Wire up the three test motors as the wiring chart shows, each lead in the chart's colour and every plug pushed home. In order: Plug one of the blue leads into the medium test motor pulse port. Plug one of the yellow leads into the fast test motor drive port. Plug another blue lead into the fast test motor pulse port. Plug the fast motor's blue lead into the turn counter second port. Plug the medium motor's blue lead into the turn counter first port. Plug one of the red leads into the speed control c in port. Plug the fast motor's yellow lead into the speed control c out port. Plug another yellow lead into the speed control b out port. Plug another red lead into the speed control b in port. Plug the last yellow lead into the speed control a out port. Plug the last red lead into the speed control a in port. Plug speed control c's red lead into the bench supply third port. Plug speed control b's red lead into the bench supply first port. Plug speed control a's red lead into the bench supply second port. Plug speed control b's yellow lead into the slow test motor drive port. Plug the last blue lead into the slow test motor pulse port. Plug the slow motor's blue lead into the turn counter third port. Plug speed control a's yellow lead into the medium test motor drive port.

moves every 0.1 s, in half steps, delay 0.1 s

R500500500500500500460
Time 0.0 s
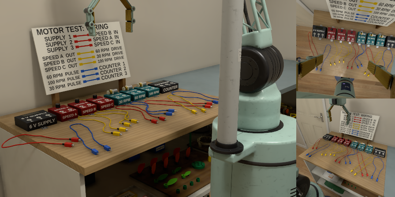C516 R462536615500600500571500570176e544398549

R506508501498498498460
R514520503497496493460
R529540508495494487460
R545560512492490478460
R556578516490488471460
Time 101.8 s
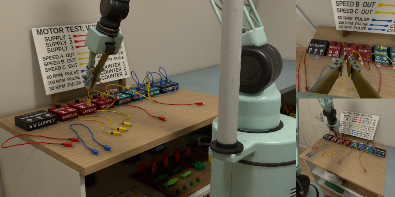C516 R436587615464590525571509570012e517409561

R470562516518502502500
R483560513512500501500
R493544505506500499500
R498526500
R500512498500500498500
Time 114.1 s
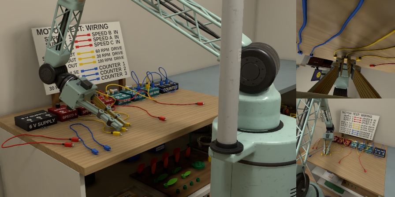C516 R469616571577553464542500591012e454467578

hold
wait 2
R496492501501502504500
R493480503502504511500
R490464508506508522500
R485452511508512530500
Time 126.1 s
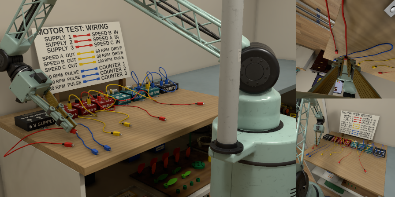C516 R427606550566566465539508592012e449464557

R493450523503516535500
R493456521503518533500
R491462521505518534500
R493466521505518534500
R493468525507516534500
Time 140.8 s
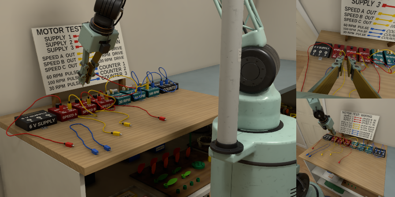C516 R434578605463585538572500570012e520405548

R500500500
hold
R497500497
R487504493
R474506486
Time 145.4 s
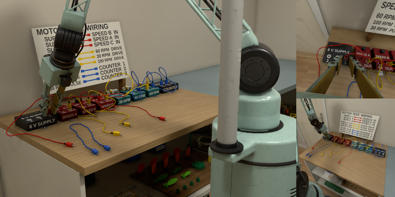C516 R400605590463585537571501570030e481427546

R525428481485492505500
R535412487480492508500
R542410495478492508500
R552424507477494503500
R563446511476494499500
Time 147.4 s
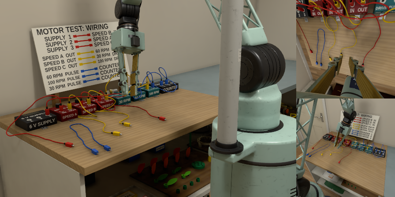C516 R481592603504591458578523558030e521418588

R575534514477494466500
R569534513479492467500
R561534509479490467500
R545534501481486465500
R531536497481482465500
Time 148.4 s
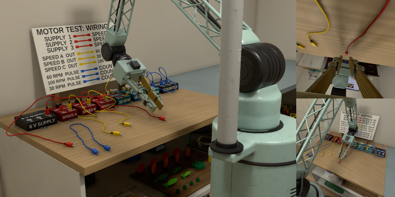C516 R505608605556556439573502568030e493455617

R502502498500498498500
hold
R500500500500500500500
R500502500
R501506496
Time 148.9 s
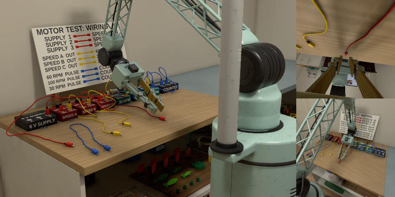C516 R505609605559553439572500570030e490458618

R504512493
R508520490
R513526488
R513524488
R508518490
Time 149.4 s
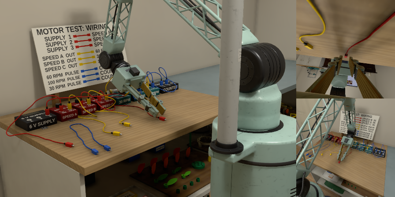C516 R507613603559553439572500570030e489461619

R503510495
hold
R500500500
hold
R500500500500500500470
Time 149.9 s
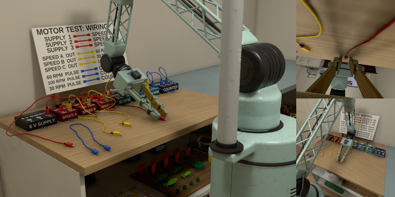C516 R508616601559553439572500570030e489462619

hold
hold
hold
hold
hold
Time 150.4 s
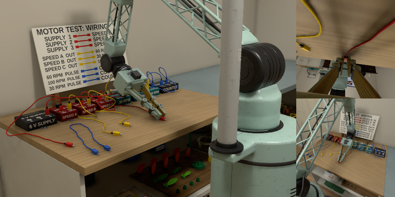C516 R508616601559553439572500570012e489462619

hold
hold
R498492500501504504500
R494482499504506511500
R488468497508512518500
R482458496511516525500
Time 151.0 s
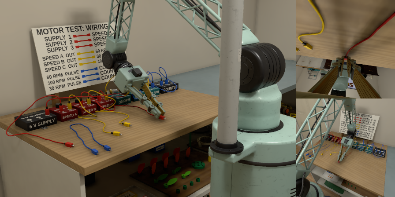C516 R507613601555557439574502568012e491459619

R480448498514518530500
R478444497516520532500
R468448495516518532500
R457454493516516532500
R437462487518512532500
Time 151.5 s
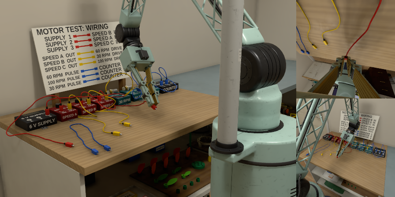C516 R501600600528576441581514557012e510434607

R424468484520510533500
R412474481520508533500
R408474480521506533500
R404472479523504536500
R402470479523504536500
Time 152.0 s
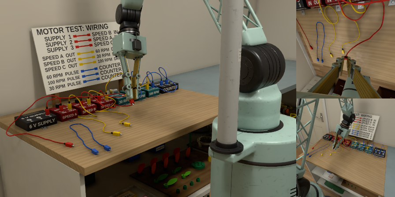C516 R479593595502590456578526556012e520418588

R398472478523504534500
R394472477524502532500
R392472477524502530500
R390476476524500530500
R391480475525500528500
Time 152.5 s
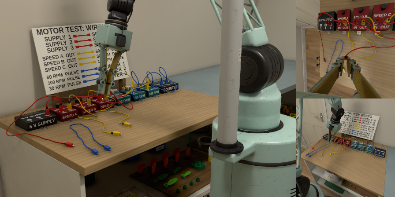C516 R452585589478595477571532562012e523409568

R391484475525498526500
R389482476524498523500
R387484476524500522500
R389482474524500520500
R389482474525500518500
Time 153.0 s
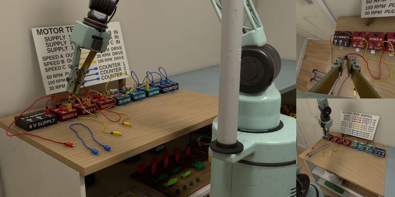C516 R424582582461592497565530570012e518407554

R389484476525500516500
R389490474526502514500
R392506477525504507500
R402524481524506503500
R414546490523508497500
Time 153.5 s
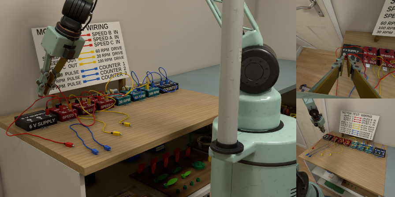C516 R398583576453587518564519574012e504411544

R442568496522510491500
R452564506522510492500
R476566507516510493500
R489550506510506494500
R496534501505502495500
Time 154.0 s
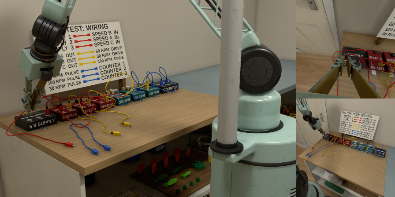C516 R386598576462585536571502570012e481425536

hold
hold
hold
R500502500
hold
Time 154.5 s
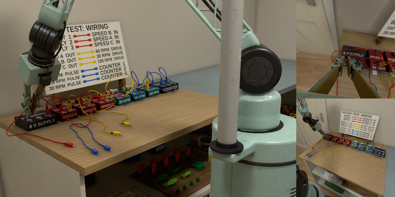C516 R385601577463585538572500570012e477428536

R500506500
R500510502
R500518502
R500522500
R500526500
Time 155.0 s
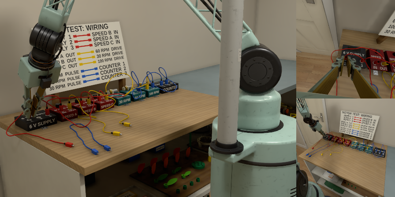C516 R385604577463585538572500570012e475430536

R500530500
R500528500
hold
hold
R500508500
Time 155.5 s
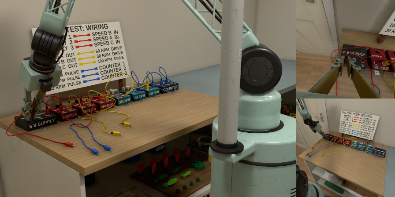C516 R385606577462584539572500570012e473431536

R500502500
R500500500
hold
hold
R500500500500500500518
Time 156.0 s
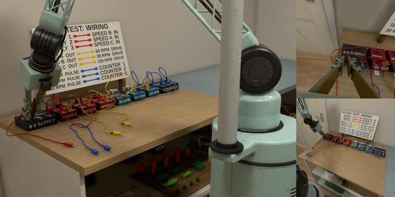C516 R385606577463585538571500570012e474431536

R500500500500500500500
hold
hold
R502498498
R505488495497498503500
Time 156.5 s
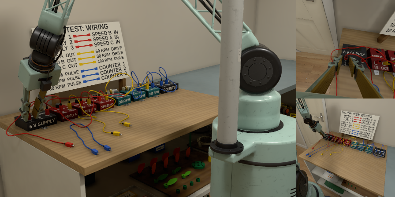C516 R385606577463585538572500570030e474431536

R508472490493498505500
R518452483484496507500
R522438476478494509500
R526438473469494510500
R522448472465492509500
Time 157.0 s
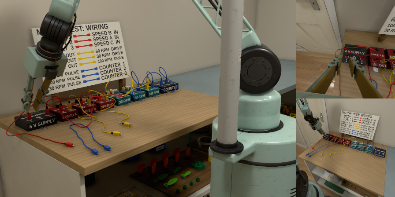C516 R389595572457586527569512571030e484423538

R522460474462492506500
R526470473459490501500
R527484471460490497500
R531496468459488491500
R530504466460488487500
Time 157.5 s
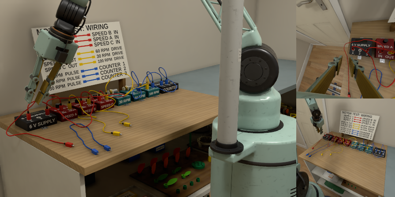C516 R395586565455589495564536568030e498415546

R530512466463488484500
R530514466463486480500
R530514466466486478500
R529514467468484477500
R529514467471484475500
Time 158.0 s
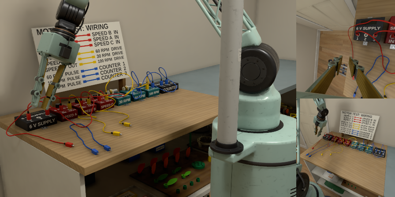C516 R403589556471589464564546562030e495419557

R529514471473482472500
R527514469476482470500
R525516469478480469500
R524516472482480468500
R522522476485480466500
